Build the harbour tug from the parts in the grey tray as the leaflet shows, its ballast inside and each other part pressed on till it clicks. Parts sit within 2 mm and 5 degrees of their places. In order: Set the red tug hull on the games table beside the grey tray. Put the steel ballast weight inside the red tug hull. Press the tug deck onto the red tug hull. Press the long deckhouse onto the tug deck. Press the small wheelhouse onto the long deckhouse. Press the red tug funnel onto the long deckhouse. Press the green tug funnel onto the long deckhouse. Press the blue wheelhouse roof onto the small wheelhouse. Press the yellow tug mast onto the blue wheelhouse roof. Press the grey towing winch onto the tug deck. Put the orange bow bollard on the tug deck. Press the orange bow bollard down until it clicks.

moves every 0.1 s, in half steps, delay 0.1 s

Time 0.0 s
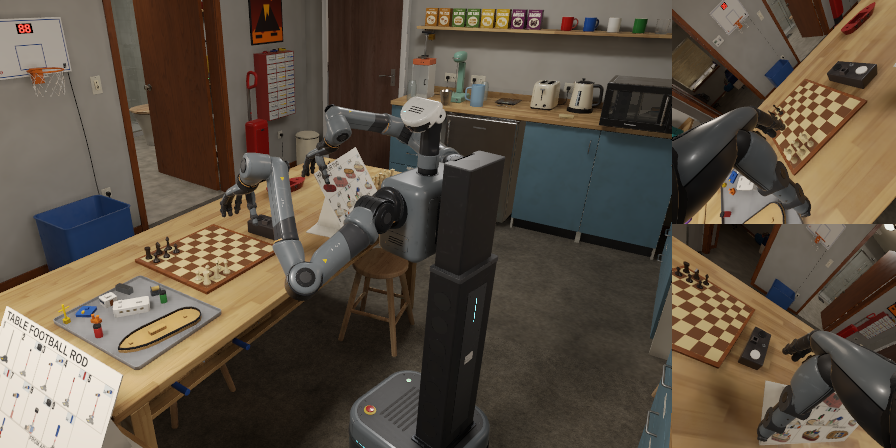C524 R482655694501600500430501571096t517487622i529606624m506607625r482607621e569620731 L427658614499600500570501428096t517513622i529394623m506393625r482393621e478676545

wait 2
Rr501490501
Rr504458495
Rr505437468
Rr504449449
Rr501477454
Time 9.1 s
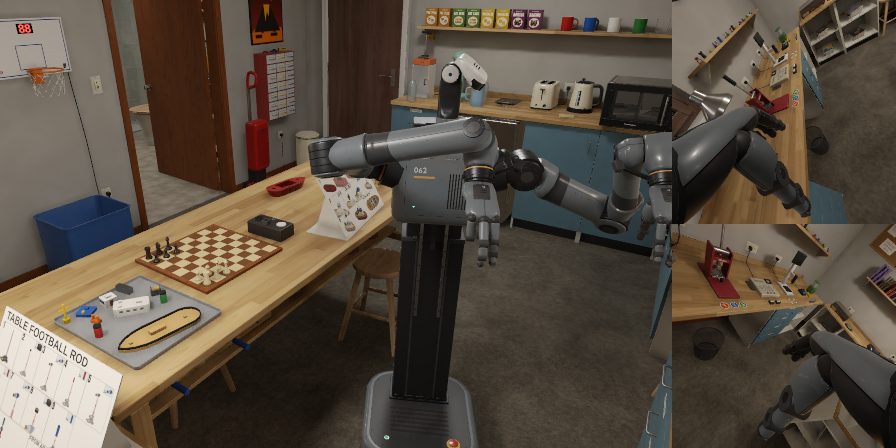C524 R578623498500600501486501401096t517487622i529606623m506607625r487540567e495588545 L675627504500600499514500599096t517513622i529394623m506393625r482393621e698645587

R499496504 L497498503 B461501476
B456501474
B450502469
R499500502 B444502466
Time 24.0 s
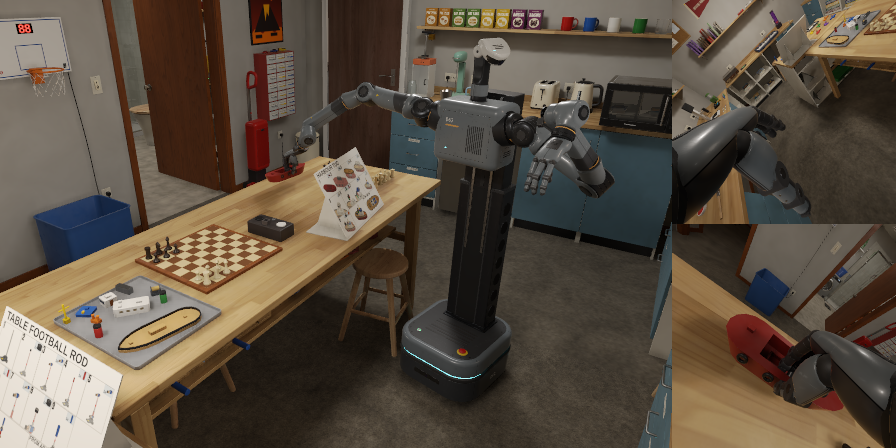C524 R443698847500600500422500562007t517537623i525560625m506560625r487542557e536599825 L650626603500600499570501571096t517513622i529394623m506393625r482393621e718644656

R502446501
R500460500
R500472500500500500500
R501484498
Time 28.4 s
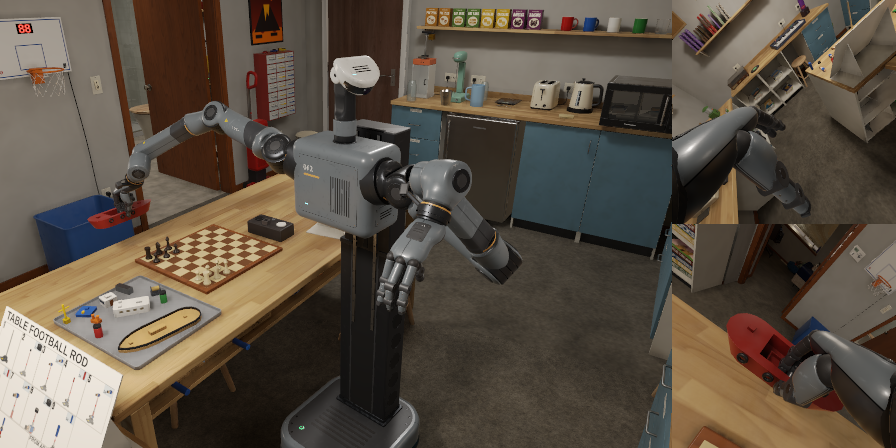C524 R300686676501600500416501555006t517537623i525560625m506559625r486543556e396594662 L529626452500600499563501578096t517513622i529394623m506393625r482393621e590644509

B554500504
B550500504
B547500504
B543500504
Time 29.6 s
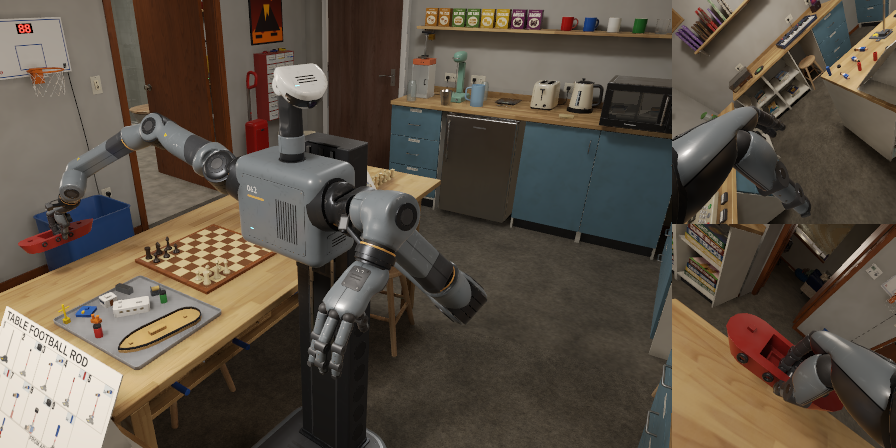C524 R269687633501600500415501553006t517537623i525560625m506559625r486543556e366594624 L503626415500600499561500579096t517513622i529394623m506393625r482393621e564644475

hold
hold
R517508490
R536520475
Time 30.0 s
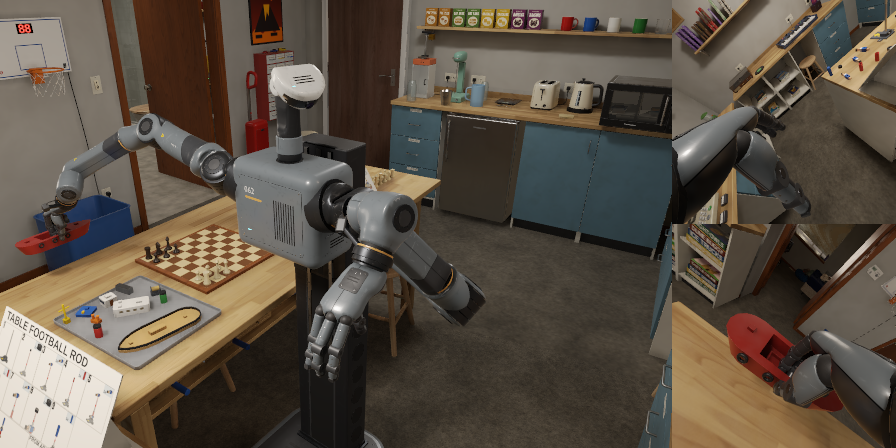C524 R268687632501600500415500553006t517537623i525560625m506559625r486543556e366594624 L503626414500600499561501579096t517513622i529394623m506393625r482393621e564644475

R552532460
R564538452
R569542450500498500500
R571546451
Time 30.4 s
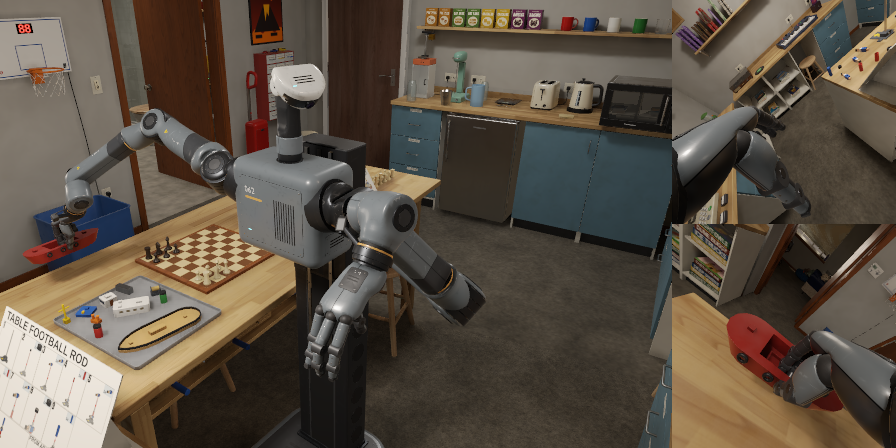C524 R281694623500600500415500553006t517537623i525560625m506559625r486543556e370590626 L502626414500600499561501579096t517513622i529394623m506393625r482393621e564644475

R569548452
R562548452500500500500 L502500501
R551544458
R540540469
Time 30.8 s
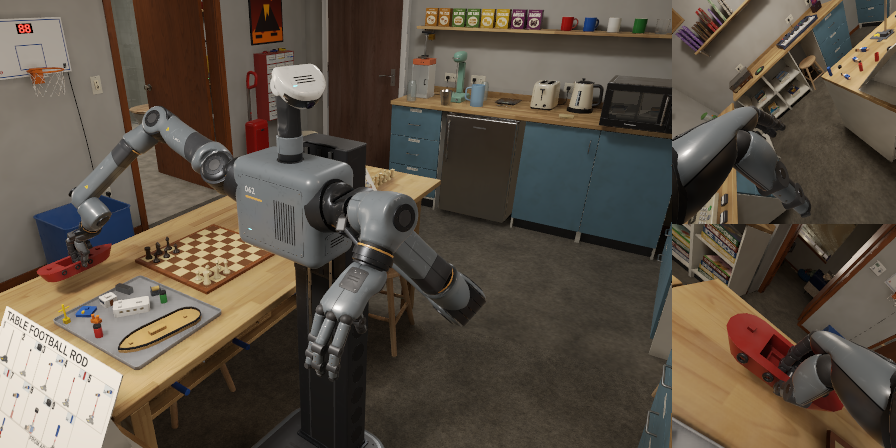C524 R295704613500600500414500552006t517537623i525560625m506559625r486543556e369591625 L503626414500600499561501579096t517513622i529394623m506393625r482393621e564645475

R526534482t504527488m500483491
R514528493
R505516498
R500504500
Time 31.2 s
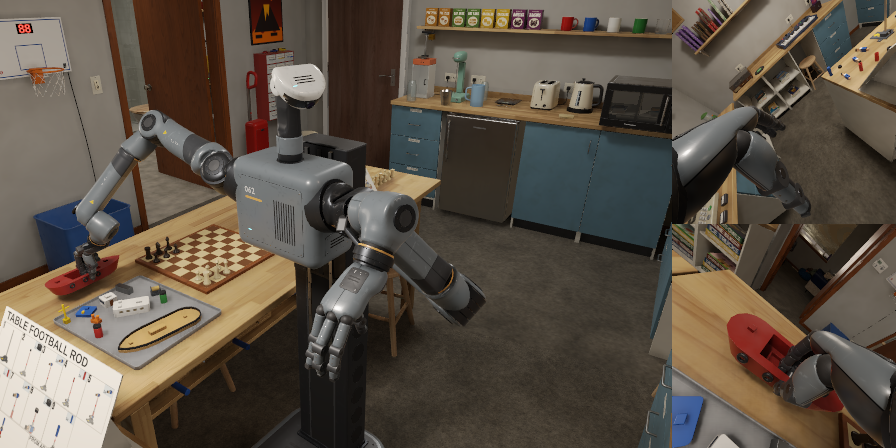C524 R300712609500600500415500552006t517537623i525560624m506559624r486543556e367593624 L503626414500600499561501579096t517513622i529394623m506393625r482393621e564645475

hold
hold
hold
hold
R501510498
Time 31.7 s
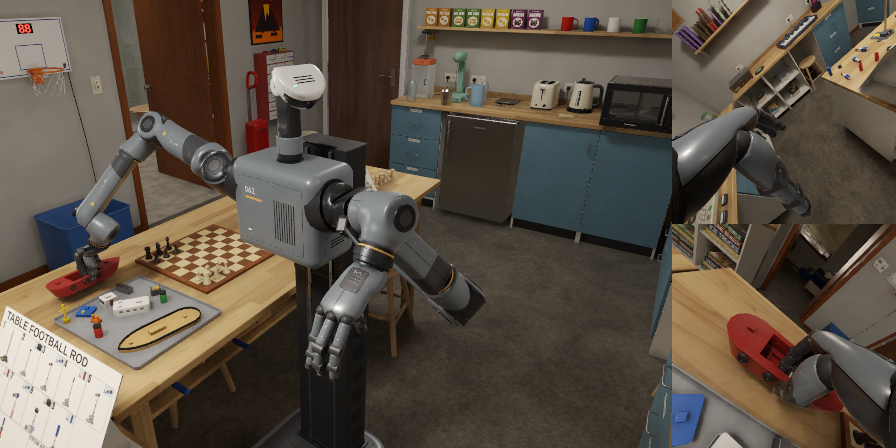C524 R300712609500600500415500552006t517537623i525560624m506559624r486543556e367593624 L503626414500600499561501579096t517513622i529394623m506393625r482393621e564645475

R501520498
R498524499498498499500
R498522499
R500518500
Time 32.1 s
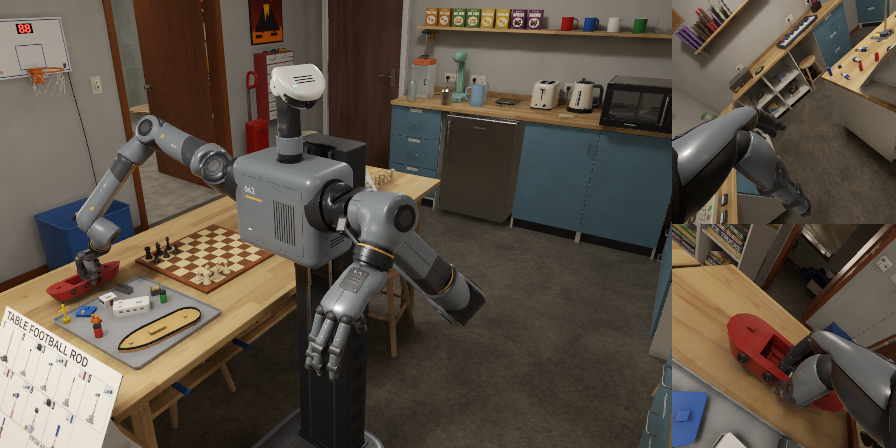C524 R299717609501600499414501551006t517537623i525560624m506559624r486543556e365596622 L503626414500600499561501579096t517513622i529394623m506393625r482393621e564645475

R500512500
R500510500
R500508500
R500508500
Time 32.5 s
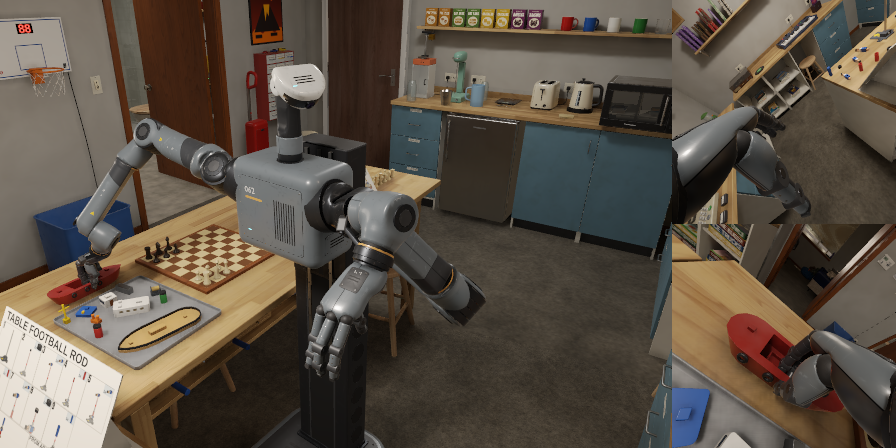C524 R299719609500600499414501551006t517537623i525560624m506559624r486543556e364598621 L503626414500600499561501579096t517513622i529394623m506393625r482393621e564645475

R502508501
R502508501
R500508500
hold
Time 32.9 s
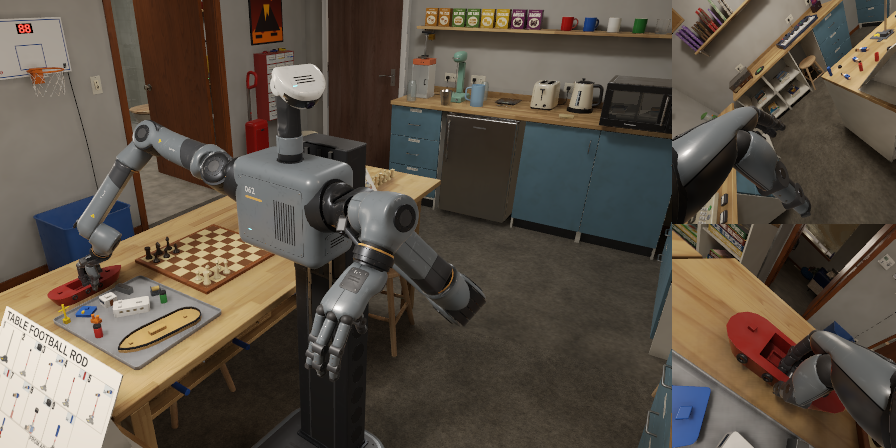C524 R299721609500600499414500551007t517536623i525559624m506558624r486543556e363599621 L503626414500600499561501579096t517513622i529394623m506393625r482393621e564645475

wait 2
R500502500t502515495i499491497m500492496
Rt500501500i500499500m500499500
Rt500499500i500501500m500501500
Rt500499500i500502500m500502500
Rt500499500i500502500m500502500
Rt500498500i500503500m500503500
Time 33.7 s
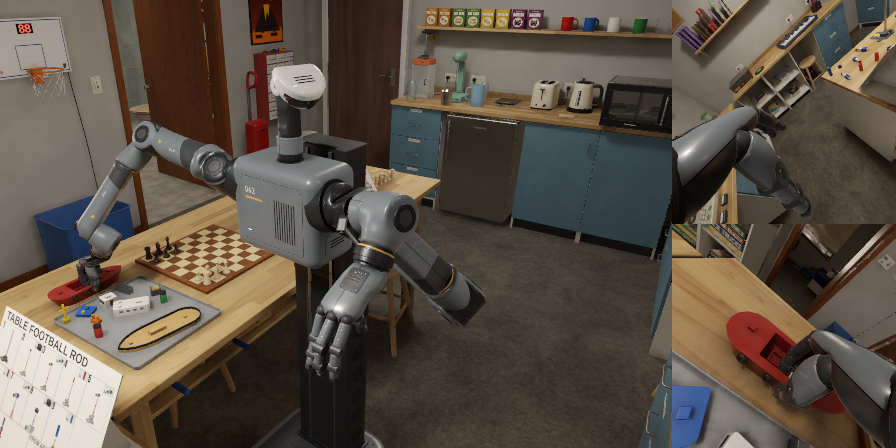C524 R299721609500600499414500551011t517533624i525561624m506560624r486543556e363599621 L503626414500600499561501579096t517513622i529394623m506393625r482393621e564645475

Rt500491499i501508500m500508500r500499504
Rt500489499i501510500m500510500r500499505
Rt500492500i501507500r500499505
Rr500499505
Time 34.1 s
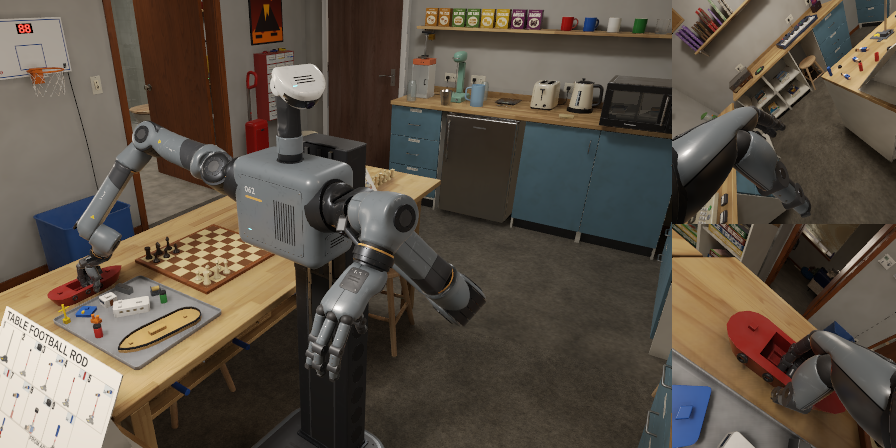C524 R299721609500600499414501551029t517524623i526569624m506569624r487542560e363599621 L503626414500600499561501579096t517513622i529394623m506393625r482393621e564645475

Rr500499505
Rr500499504
hold
hold
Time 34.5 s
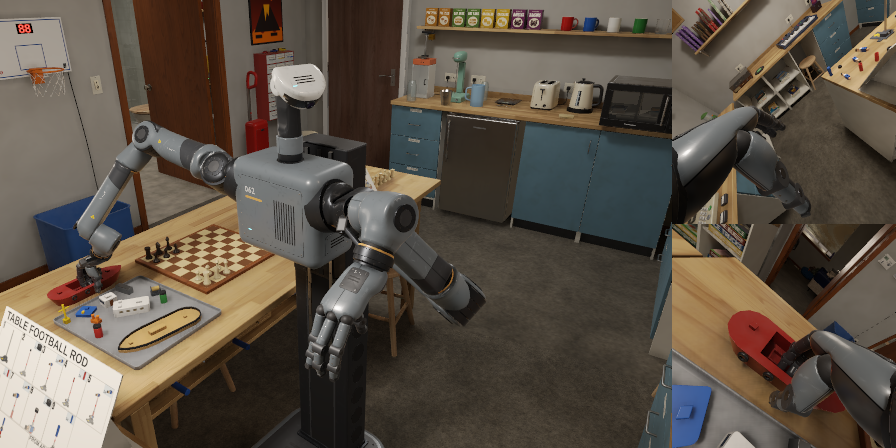C524 R299721609500600499414501551032t517522624i526571624m506571624r487540567e363599621 L503626414500600499561501579096t517513622i529394623m506393625r482393621e564645475

Rr500500501
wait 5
Ri500501501
hold
hold
hold
R500482500i500502500
R500458500
R500436500i500500499
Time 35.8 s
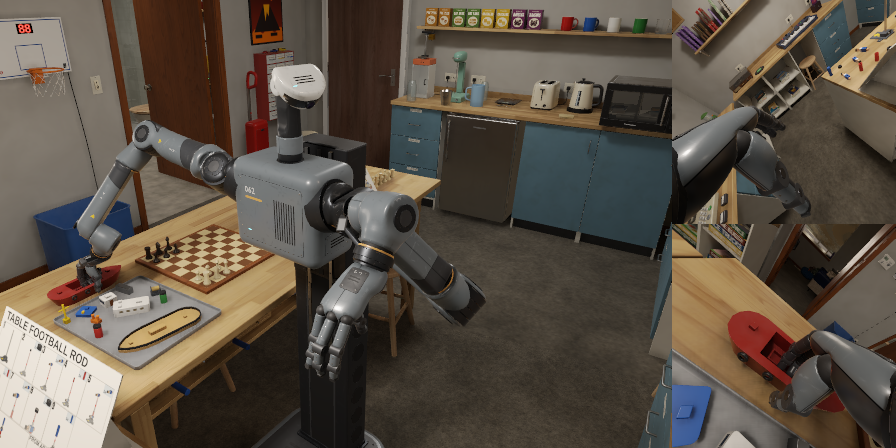C524 R299718609500600500414500551033t517522624i526572625m506571624r487540567e365596622 L503626414500600499561501579096t517513622i529394623m506393625r482393621e564645475

R502426501
R502428501500500500500i500499500
R500440500
R498456499
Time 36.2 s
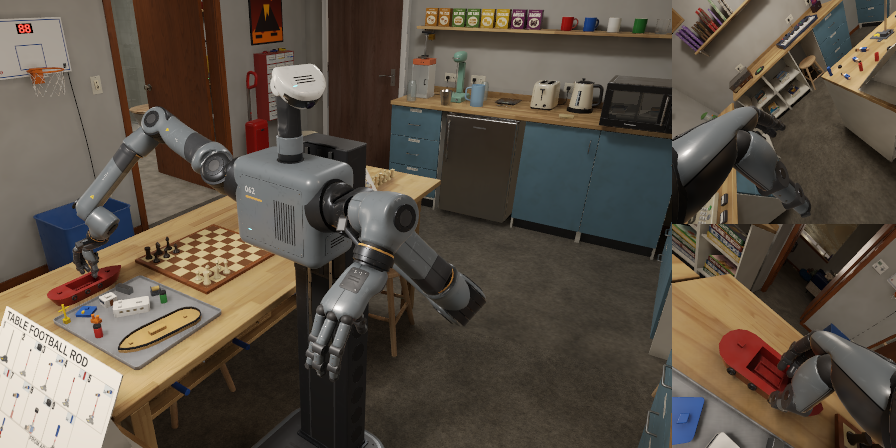C524 R300703609500600500414500551033t517522624i526572625m506571624r487540567e371588627 L503626414500600499561501579096t517513622i529394623m506393625r482393621e564645475

R498470499
R500484500
hold
hold
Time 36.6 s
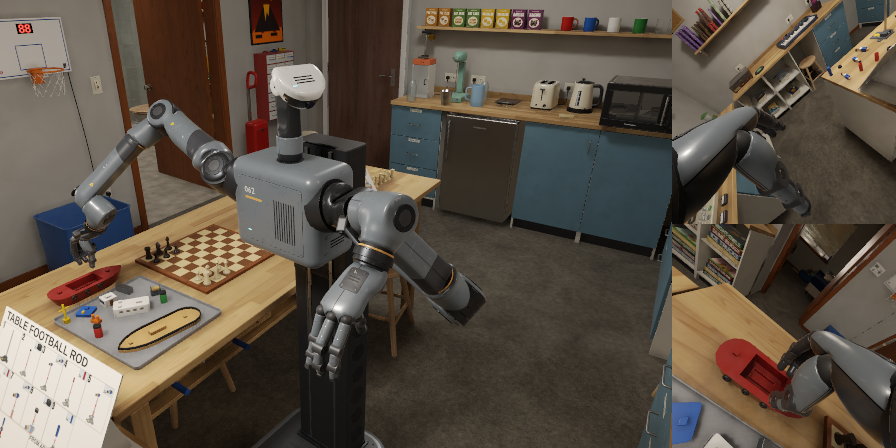C524 R299698609500600500414500551033t517522624i526571625m506571624r487540567e374585628 L503626414500600499561501579096t517513622i529394623m506393625r482393621e564645475

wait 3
Rt500496501i501505501m500496498
Rt499486501i501516502m500484488
Rt500474500i503526500m500475470
Rt500471498i502526498m500478462
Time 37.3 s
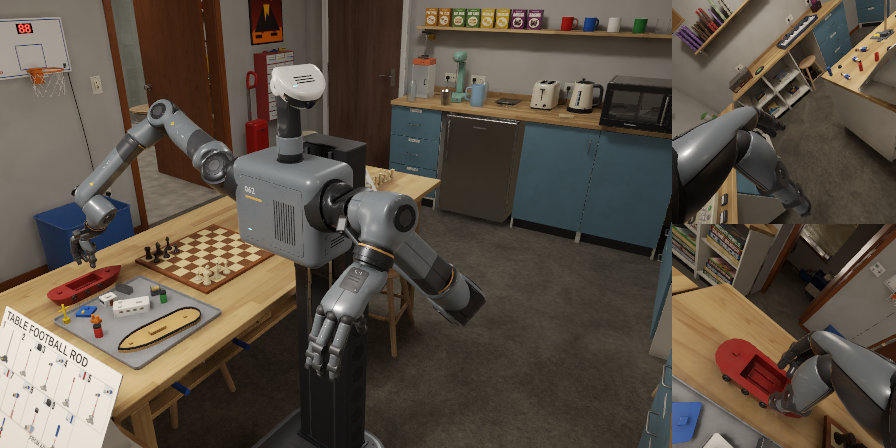C524 R299698609500600499414500551041t517514625i527582627m506560616r487540567e374586628 L503626414500600499561501579096t517513622i529394623m506393625r482393621e564645475

Rt501478497i502518497m500490470
Rm500498481
Rt500496499m500500491
Rm500500495
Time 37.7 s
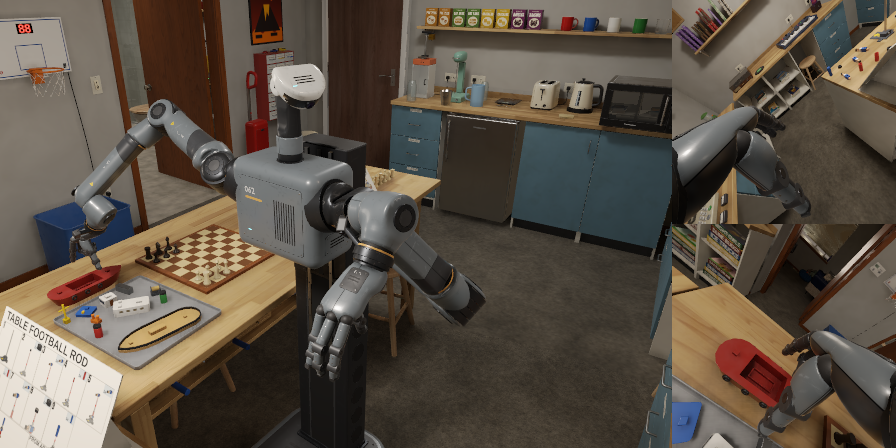C524 R299698609500600499414500551070t517488622i529605624m506544578r487540567e374586628 L503626414500600499561501579096t517513622i529394623m506393625r482393621e564645475

hold
R504500500t500502501i500493501
R520504504t500508501i499488501e509500510
R542510508t500511502i499486501
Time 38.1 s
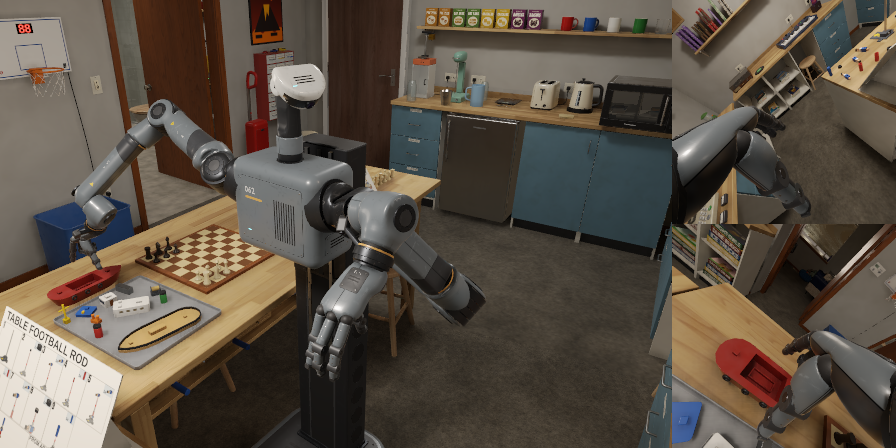C524 R300698609500600500414500551067t517489622i528600625m506544575r487540567e374585629 L503626414500600499561501579096t517513622i529394623m506393625r482393621e564645475

R564516512i500495500
R581520519t500506500i500496500
R583526518500502500500
R578534516t500504500
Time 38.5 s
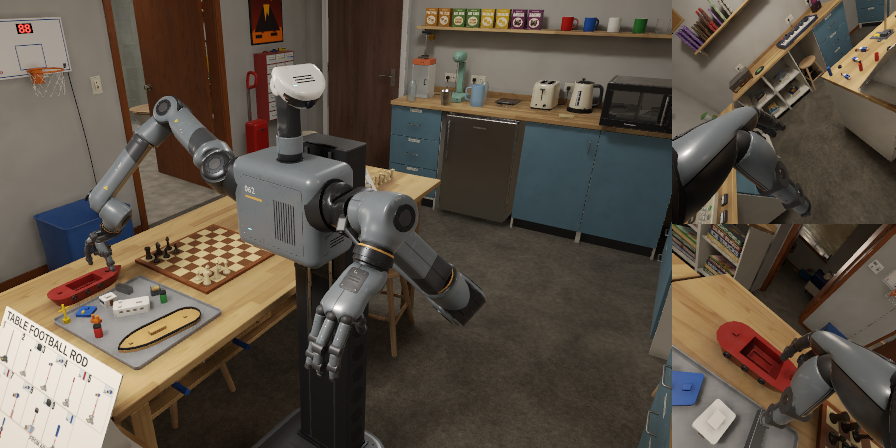C524 R315702612500600499414500551051t517500624i528590625m506544575r487540567e379582631 L503626415500600499561501579096t517513622i529394623m506393625r482393621e564645475

R552542510t500503500i500496500
R526548506t500511501i499489500m500500497r500500498
R510544502t499501500i500501500m500499500r500499500
R502532501m500500501r500500501
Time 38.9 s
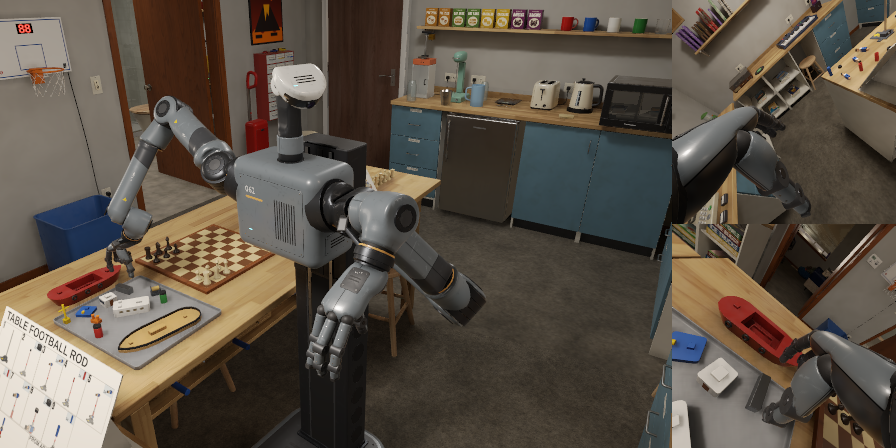C524 R325711614500600499415500552040t517507624i527583625m506544573r487540566e375585629 L503626414500600499561501579096t517513622i529394623m506393625r482393621e564645475

R500516500r500500501
hold
Rt500499500
hold
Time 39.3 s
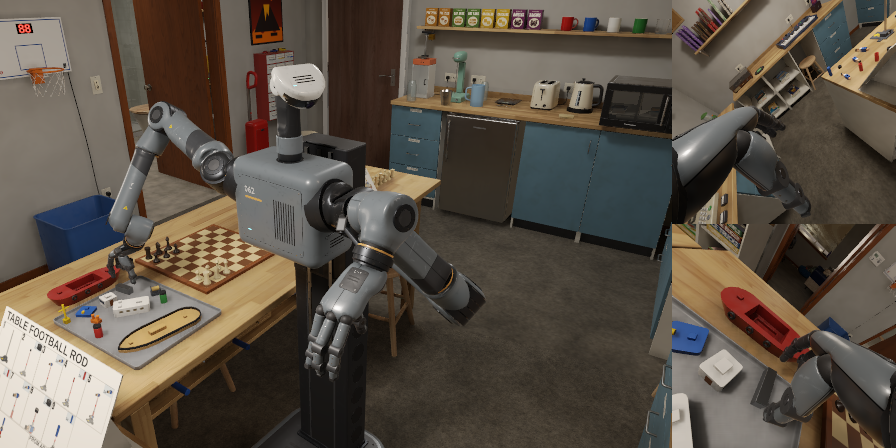C524 R325714614500600500415500552047t517503624i527589625m506544575r487540567e374587629 L503626414500600499561501579096t517513622i529394623m506393625r482393621e564645475

hold
hold
hold
R498514499502504501500
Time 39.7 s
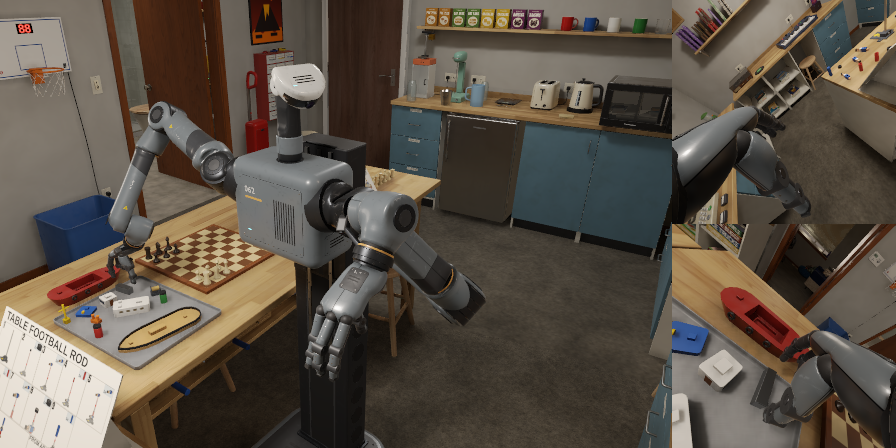C524 R325714614500600500415500552048t516503624i527589625m506544575r487540567e374587629 L503626414500600499561501579096t517513622i529394623m506393625r482393621e564645475

R496526499502508501500
R497528497
R498524499t501501500i500497500
R500520500t500503500i499495500
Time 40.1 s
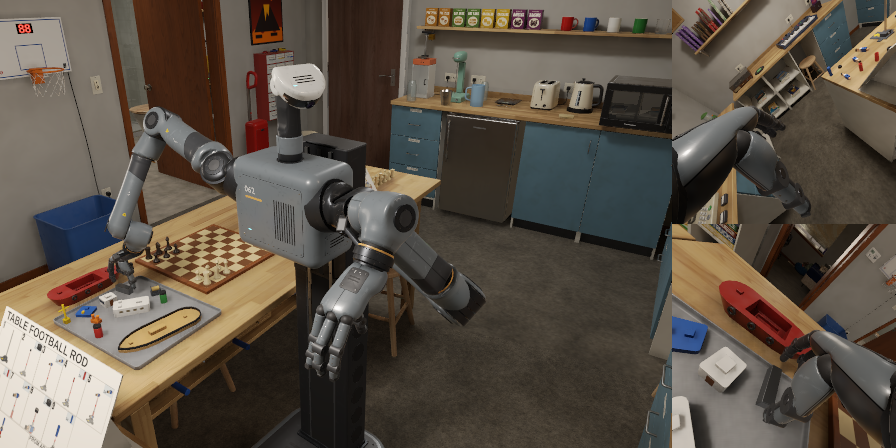C524 R324719613500600501417499555047t517503624i527589625m506544575r487540567e369591626 L503626414500600499561501579096t517513622i529394623m506393625r482393621e564645475

R502516501
R500508500t500503500i500495500
Rt500503500i499495500
R500500500t500503500i499495500
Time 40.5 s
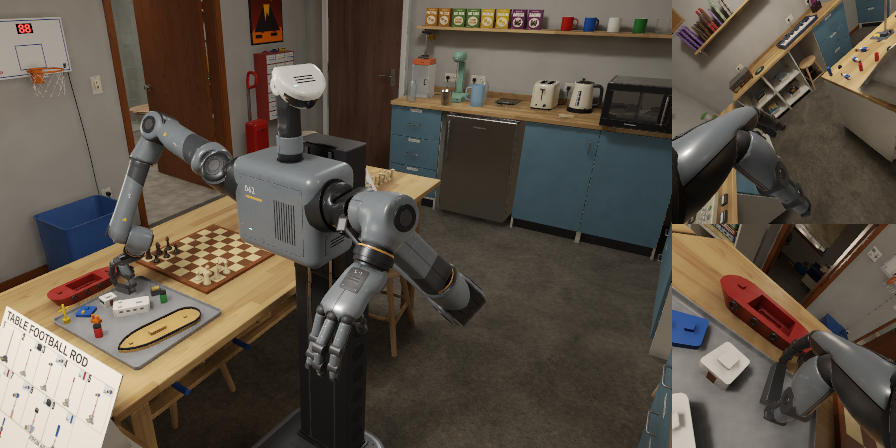C524 R324722613500600501417499555041t517506624i527582625m506544575r487540567e368593625 L503626414500600499561501579096t517513622i529394623m506393625r482393621e564645475

Rt500498500i499495500
Rt500502500i500497500m500500499r500500499
Rt501506500i500495499m500500497r500500498
Ri500495499r500500497
Rt500507500i499493499m500500497r500500497
Rt500508500i499492500m500500497r500500497
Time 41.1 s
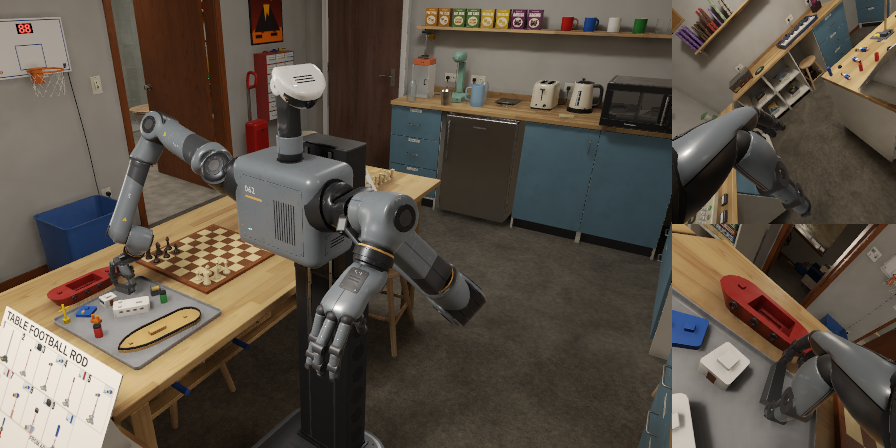C524 R324721613500600501417499555038t517507624i527580625m506544572r487540564e368593625 L503626414500600499561501579096t517513622i529394623m506393625r482393621e564645475

Rt500509500i499491500m500500497
Rt501510500i499490499m500500497r500501498
Rt501512499i499488498r500501498
hold
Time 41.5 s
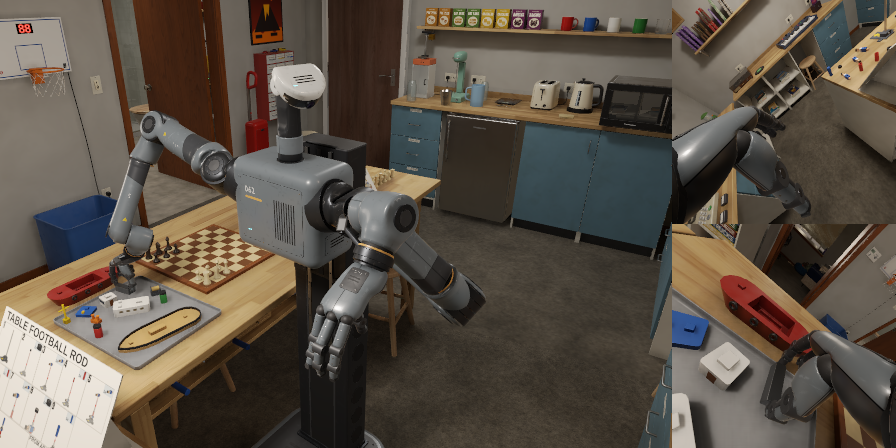C524 R324721613499600501417499555037t516508624i526579625m506544568r487541561e368593625 L503626414500600499561501579096t517513622i529394623m506393625r482393621e564645475

Rt502514499i499486498m500500498r500501498
R500496500
R500476500t502516499i499485497m500500497r500501498
R500450500t502517499i499483497r500501498
R500424500
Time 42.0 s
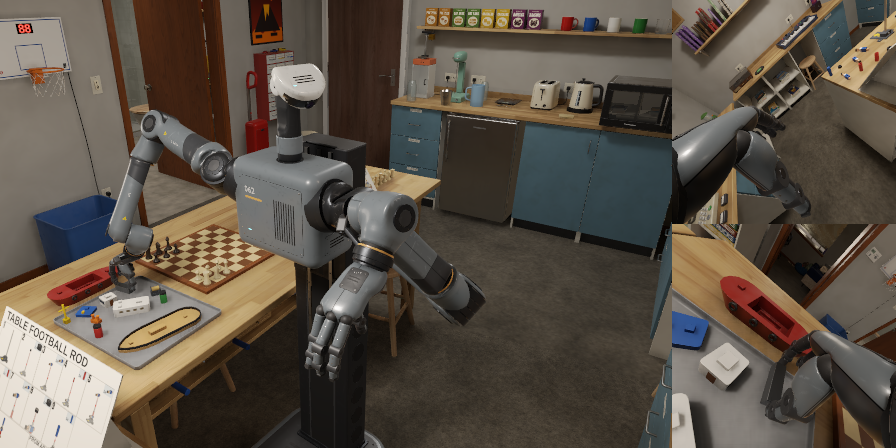C524 R324718613500600501417499555037t516508623i526578625m506544566r487542559e371589627 L502626414500600499561501579096t517513622i529394623m506393625r482393621e564645475

R499412502500504500500e560450532
R494422500500522500500t503518499m500501499r500500499
R489440500498540499500
R486462499498550499500
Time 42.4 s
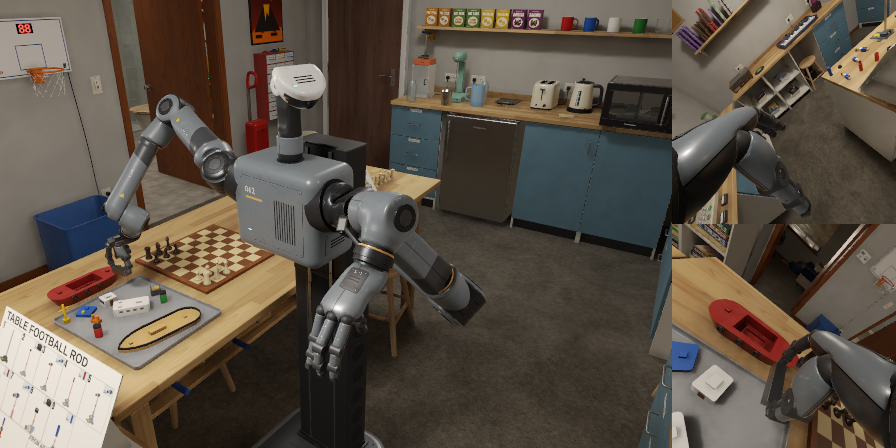C524 R324701614499600501423499564037t516508623i526578625m506545564r486543557e381581632 L503626415500600499561501579096t517513622i529394623m506393625r482393621e564645475

R483478500500556500500
R484486498500560500500
R485488500500560500500
R485492500500560500500
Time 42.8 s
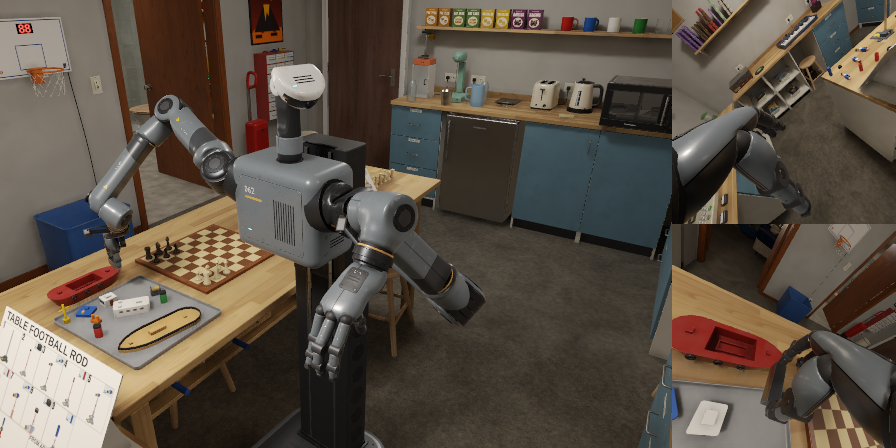C524 R320697614500600501457500590037t516508624i526578625m506545564r486543557e376584630 L503626414500600499561501579096t517513622i529394623m506393625r482393621e564645475

R485494500499560502500
R485496500499558502500
R485498500500558500500
R487500501500558500500
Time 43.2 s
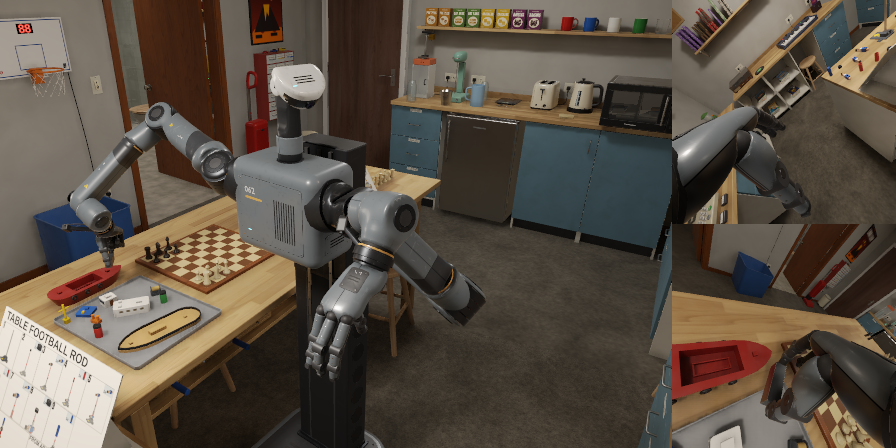C524 R317696614500600501501499600037t516508624i526578625m506545564r486543557e369590625 L503626414500600499561501579096t517513622i529394623m506393625r482393621e564645475

R487498501500560500500
R487498501500558500500
R487500501499558502500
R487500501499560502500
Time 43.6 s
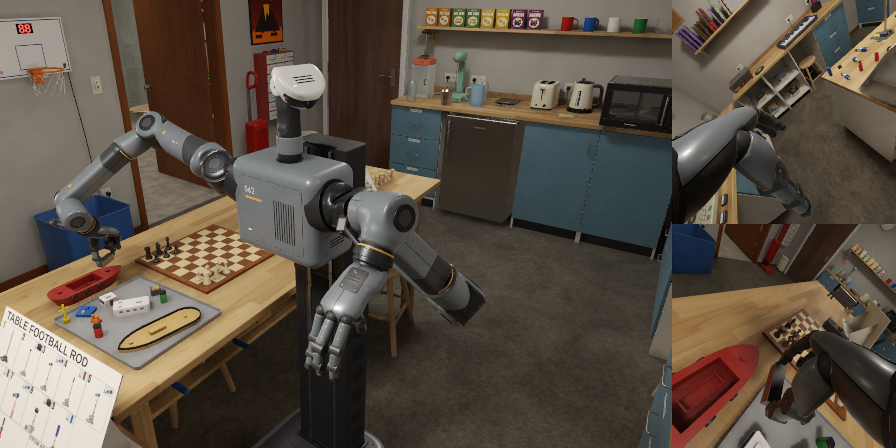C524 R314696614500600501544499590037t516508624i526578625m506545564r486543557e364595621 L503626414500600499561501579096t517513622i529394623m506393625r482393621e564645475

R485498500500560500500
R487498501500558500500
R487498501499558502500
R487498501499558502500t504518499m500500499e484524481
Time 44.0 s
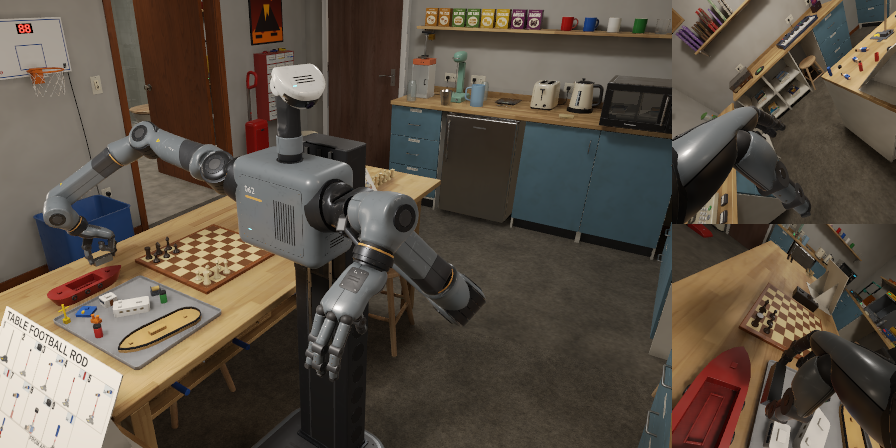C524 R310696614501600501580499561037t516508624i526578625m506545564r486543557e360602617 L503626414500600499561501579096t517513622i529394623m506393625r482393621e564645475

R487498501499558502500e486524481
R486498499499558502500
R487500501500558500500
R487500501500558500500
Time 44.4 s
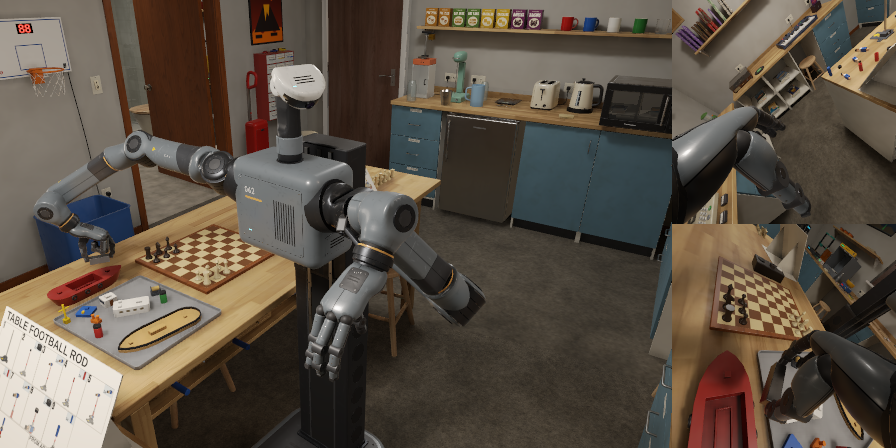C524 R307695614500600501598499519037t517508624i526578625m506545563r486543557e357608613 L503626414500600499561501579096t517513622i529394623m506393625r482393621e564645475

R487500501499558502500
R487498501499558502500
R487498501499558502500
R487498501499558502500
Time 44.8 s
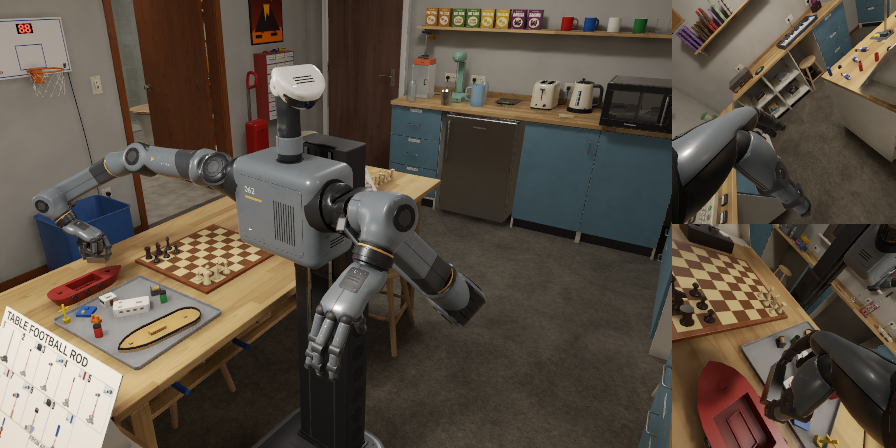C524 R304696614501600500597499475037t517508624i526578625m506545563r486543557e357615613 L503626415500600499561501579096t517513622i529394623m506393625r482393621e564645475

R487498501499560502500
R487500501499560502500
R487500501499558502500
R485498500499558502500
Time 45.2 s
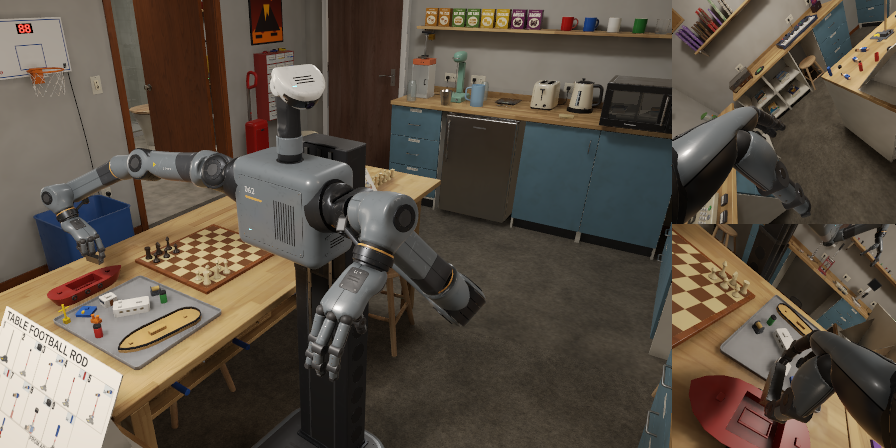C524 R301696614501600500576500435037t517508624i526578625m506545563r486543557e359618616 L503626414500600499561501579096t517513622i529394623m506393625r482393621e564645475

R485498500499558502500
R485498500499558502500
R487500499500558500500
R487502499499560502500
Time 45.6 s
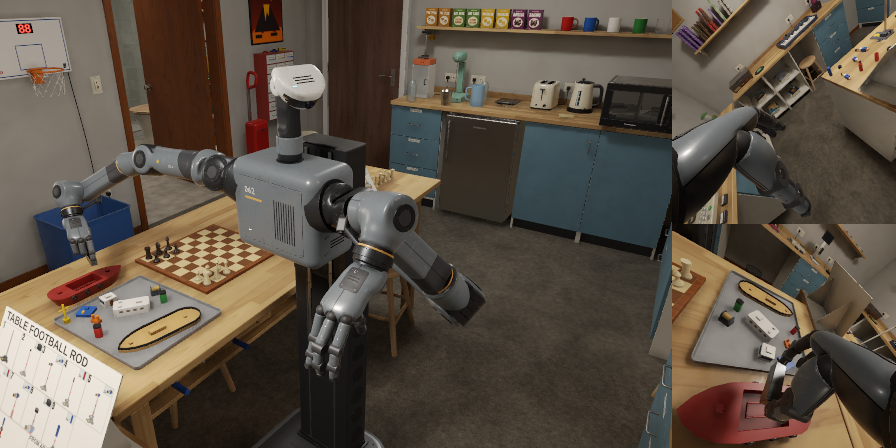C524 R297696614501600500540500408037t517508624i526578625m506545563r486543557e362613621 L503626415500600499561501579096t517513622i529394623m506393625r482393621e564645475

R487502501499560502500
R485504500501558503500
R486508499501558503500
R487510499499558502500
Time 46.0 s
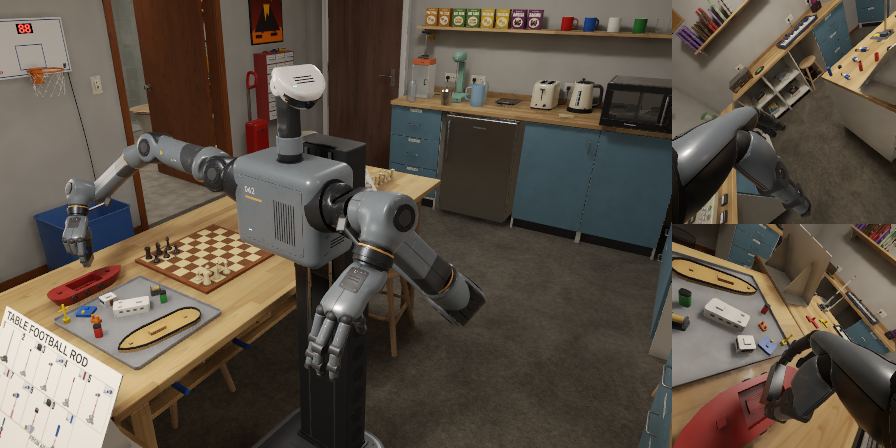C524 R294697614501600500496500400037t517508624i526578625m506545563r486543557e365604625 L503626415500600499561501579096t517513622i529394623m506393625r482393621e564645475

R487514499499558502500
R487522499501558503500
R487530499501556503500
R489542500502548501500
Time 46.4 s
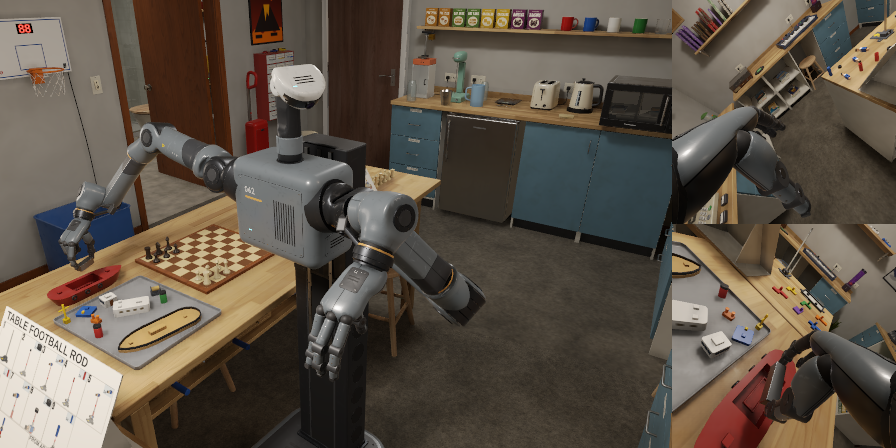C524 R291702615501600500453500412037t517508624i526578625m506545563r486543557e367599626 L503626415500600499561501579096t517513622i529394623m506393625r482393621e564645475

R492554499502538501500
R497552497501520503500
R501538498501506503500
R501518498
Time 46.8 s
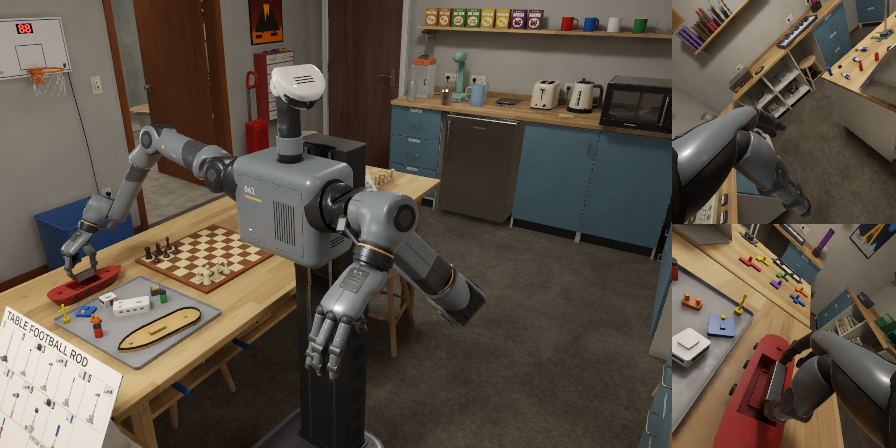C524 R289712615501600500433500426037t517508624i526578625m506545563r486543557e365603626 L503626414500600499561501579096t517513622i529394623m506393625r482393621e564645475

Rt501518498
R501498498
hold
hold
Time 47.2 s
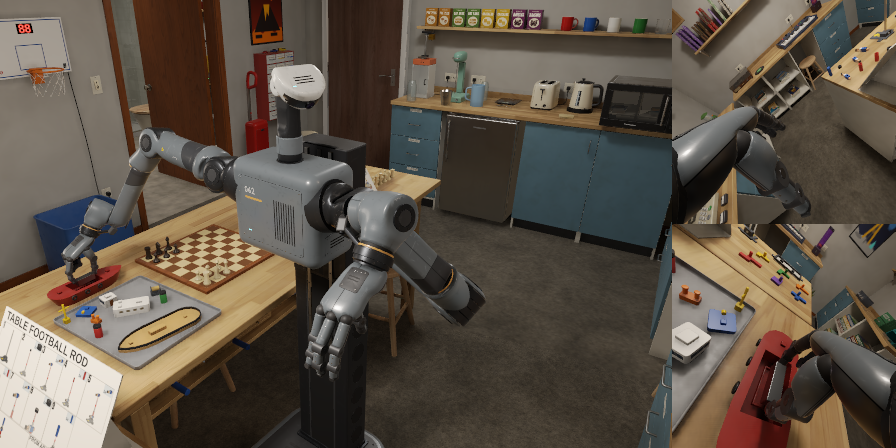C524 R289714614500600500433500426037t516508623i526578625m506545563r486543557e365604625 L503626414500600499561501579096t517513622i529394623m506393625r482393621e564645475

R501506498
R499512497498498499500e494512493
R499514497496498500500e492516493
R498512495t504518499e494512493
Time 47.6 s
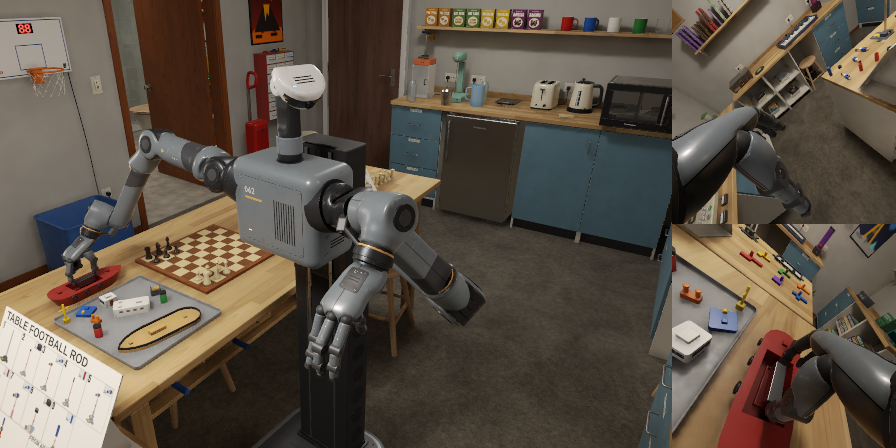C524 R289716614500600499434499425037t515508623i526578625m506545563r486543557e364606625 L503626415500600499561501579096t517513622i529394623m506393625r482393621e564645475

hold
hold
R502498501
hold
